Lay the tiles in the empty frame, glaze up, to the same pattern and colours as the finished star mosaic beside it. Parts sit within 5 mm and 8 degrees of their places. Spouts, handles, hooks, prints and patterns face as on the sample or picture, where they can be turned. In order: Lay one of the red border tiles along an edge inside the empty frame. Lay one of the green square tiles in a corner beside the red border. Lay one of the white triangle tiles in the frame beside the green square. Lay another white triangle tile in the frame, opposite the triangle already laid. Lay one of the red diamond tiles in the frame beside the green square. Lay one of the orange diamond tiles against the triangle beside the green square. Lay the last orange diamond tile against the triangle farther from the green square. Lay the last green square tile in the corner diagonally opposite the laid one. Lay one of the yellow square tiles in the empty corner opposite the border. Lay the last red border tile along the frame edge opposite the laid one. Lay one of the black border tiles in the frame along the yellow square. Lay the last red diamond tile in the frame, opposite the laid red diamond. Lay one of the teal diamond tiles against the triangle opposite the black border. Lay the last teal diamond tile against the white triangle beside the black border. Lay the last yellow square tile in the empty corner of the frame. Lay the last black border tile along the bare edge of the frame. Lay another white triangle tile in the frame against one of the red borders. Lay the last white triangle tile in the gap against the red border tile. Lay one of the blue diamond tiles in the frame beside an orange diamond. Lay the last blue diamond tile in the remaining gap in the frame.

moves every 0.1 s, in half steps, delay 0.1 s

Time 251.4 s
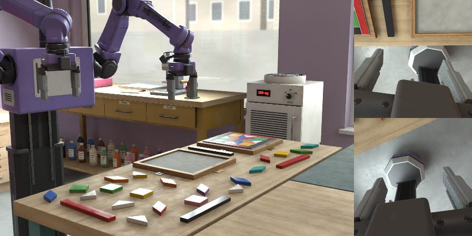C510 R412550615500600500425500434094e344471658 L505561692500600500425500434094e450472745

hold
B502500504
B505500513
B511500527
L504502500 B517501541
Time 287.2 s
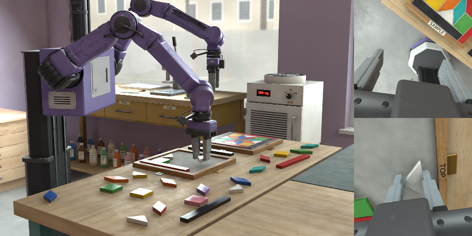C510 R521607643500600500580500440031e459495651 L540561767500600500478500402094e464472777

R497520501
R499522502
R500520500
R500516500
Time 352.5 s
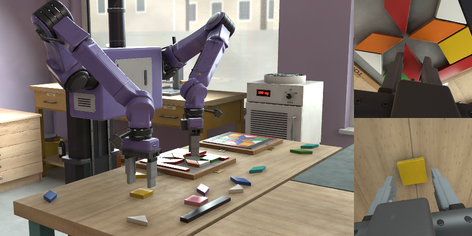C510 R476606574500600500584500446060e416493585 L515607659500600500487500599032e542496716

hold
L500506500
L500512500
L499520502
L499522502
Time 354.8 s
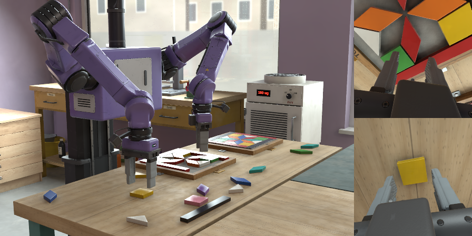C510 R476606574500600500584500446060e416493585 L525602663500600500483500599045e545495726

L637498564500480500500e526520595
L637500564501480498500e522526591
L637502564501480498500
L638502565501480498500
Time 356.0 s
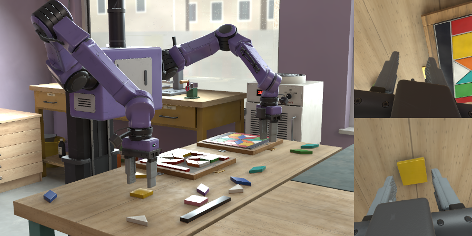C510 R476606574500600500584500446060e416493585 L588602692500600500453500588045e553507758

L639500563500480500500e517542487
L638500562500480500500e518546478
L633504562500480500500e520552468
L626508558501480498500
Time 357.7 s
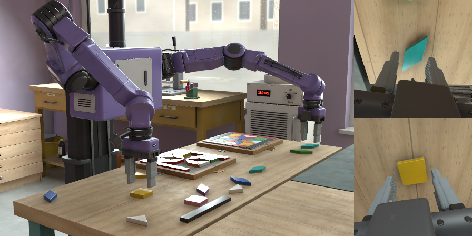C510 R476606574500600500584500446060e416493586 L631608712500600500433500574045e559526746

L500520500
hold
L500504500
L500500500500500500483
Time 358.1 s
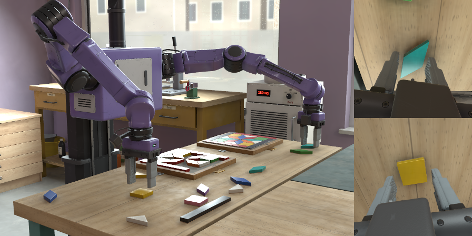C510 R476606574500600500584500446060e416493586 L631612712500600500433500574045e559528745

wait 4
L500500500500500500495
hold
hold
L498480499
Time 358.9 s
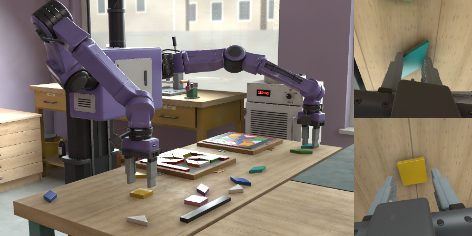C510 R476606574500600500584500446060e416493586 L631612712500600500433500574033e559528745

L495460497
L472442485500502500500
L443440470500506500500
L410452452500512500500e484432549
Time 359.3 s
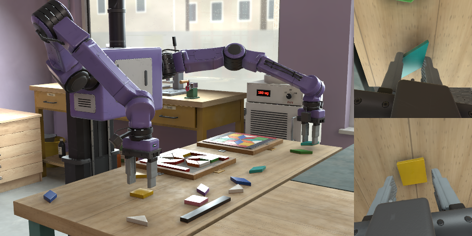C510 R476606574500600500584500446060e416493586 L630608711500600500433500574033e559525747

L386470440500516500500e482436545
L373486432501520503500e483450536
L366494428501520503500
L364500427501520503500
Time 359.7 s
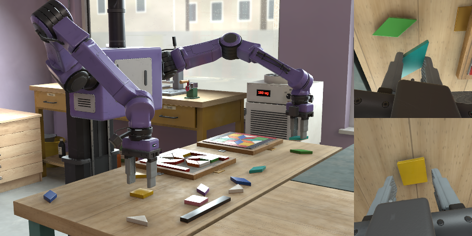C510 R476606574500600500584500446060e416493585 L615602703501600500438501579033e556514754

L361500428499520502500
L361500428499520502500
L361500428499520502500e489466479
L361500428500520500500e491470469
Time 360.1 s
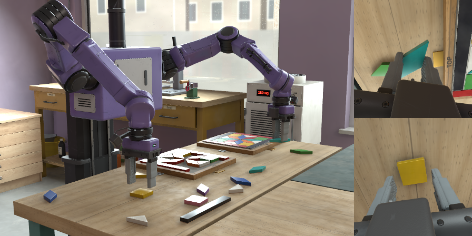C510 R476606574500600500584500446060e416493585 L595602692500600500447500585033e554508754

L364500427500522500500
L364500427500522500500
L364500427499520502500
L363500429501520503500e488474434
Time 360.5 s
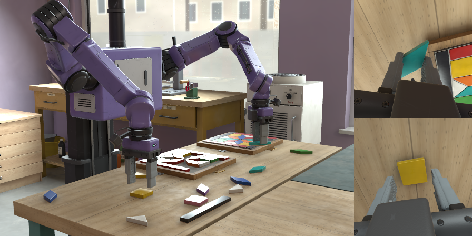C510 R476606574500600500584500446060e416493586 L574602680501600500457500590033e552503749

L363500429499520502500e485478428
L363500429499520502500e482480421
L364500427499520502500e477482414
L364500427500520500500e473484409
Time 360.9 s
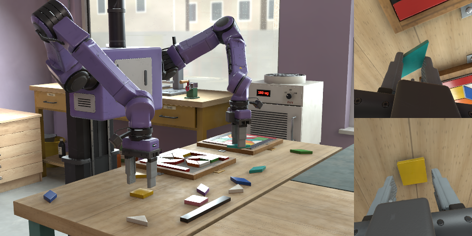C510 R476606574500600500584500446060e416493586 L553602669500600500467500594033e550499738

L366500428500520500500
L371504431500520500500
L381508437499520502500
L402516450499518502500
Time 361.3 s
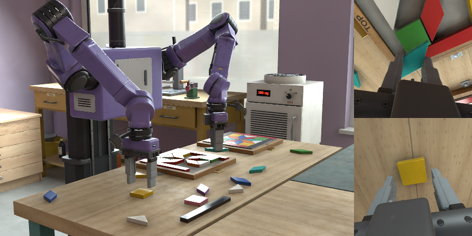C510 R476606574500600500584500446060e416493586 L533602658501600500477500597033e546496723

L427522463499514502500
L457518479499510502500
L478512489
hold
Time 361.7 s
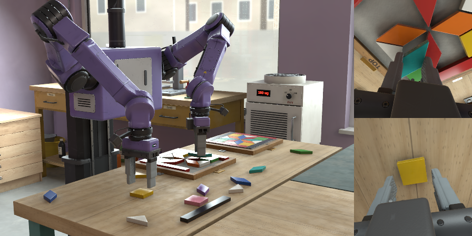C510 R476606574500600500584500446060e416493585 L519605651500600500486500599033e541497713

hold
hold
L500504500
L499508502
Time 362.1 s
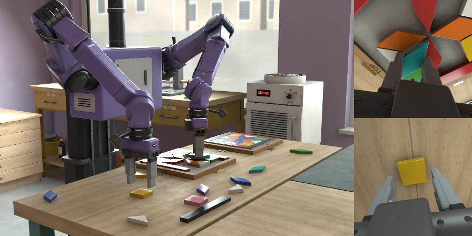C510 R476606574500600500584500446060e416493585 L518605650500600500487500599033e541498712

L499514502
L500516500
L500516500
L500512500
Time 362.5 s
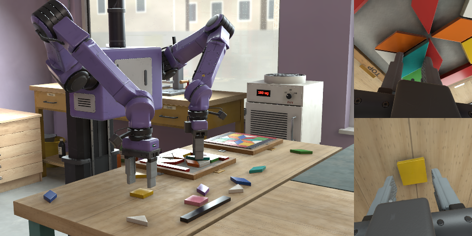C510 R476606574500600500584500446060e416493585 L518607650500600500487500599033e541498711

hold
hold
hold
hold
L500500500500500500510
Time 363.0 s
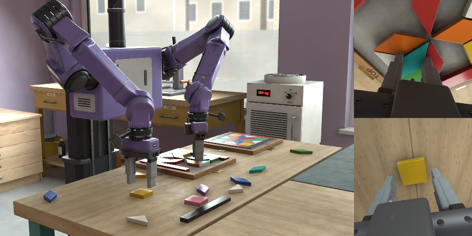C510 R476606574500600500584500446060e416493585 L518609650500600500487500599033e541499710

L500500500500500500505
hold
hold
L503492499
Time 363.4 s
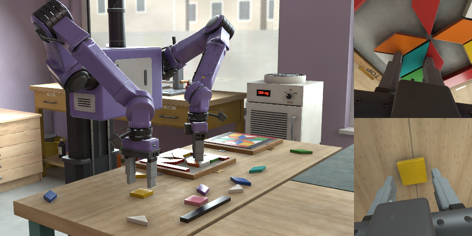C510 R476606574500600500584500446060e416493585 L518609650500600500487500599038e541499710

L505476499e503494514
L521464492500492500500e506492520
L549460481500482500500
L578466468500466500508
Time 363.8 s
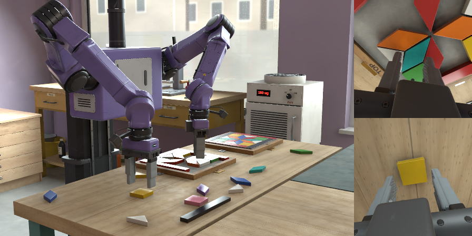C510 R476606574500600500584500446060e416493585 L520605650500600500485500599038e541498712

L602478459500450500500
L616490456500440500500
L622496453500434500500e508528486
L625500452500430500500e508534479
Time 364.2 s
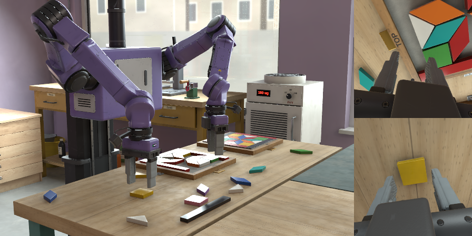C510 R476606574500600500584500446060e416493586 L535602644499600500460500592046e543499713

L625500452501428498500e505540473
L622504453501428498500
L617510454499428497500
L598518461498434499500
